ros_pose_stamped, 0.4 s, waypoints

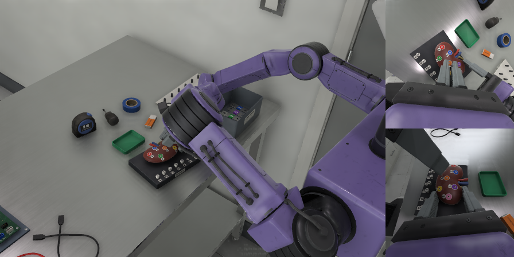R 611 1 50, -7 82 -57, 98 16 12, 59. L 587 46 99, 46 16 -87, 62 -77 18, 8. Camera -84 771 981, 48 -60 -64, -73 -67 8
right_pose: {position: {x: 0.6106, y: 0.0009, z: 0.0496}, orientation: {x: -0.550, y: -0.693, z: -0.339, w: 0.319}}
right_gripper: {position: 0.0590}
left_pose: {position: {x: 0.5872, y: 0.0456, z: 0.0993}, orientation: {x: 0.905, y: 0.342, z: 0.251, w: 0.006}}
left_gripper: {position: 0.0085}

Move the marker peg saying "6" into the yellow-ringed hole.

right_pose: {position: {x: 0.6108, y: 0.0011, z: 0.0473}, orientation: {x: -0.552, y: -0.693, z: -0.337, w: 0.318}}
right_gripper: {position: 0.0492}
left_pose: {position: {x: 0.5701, y: 0.0142, z: 0.0964}, orientation: {x: 0.849, y: 0.406, z: 0.336, w: -0.045}}
left_gripper: {position: 0.0000}
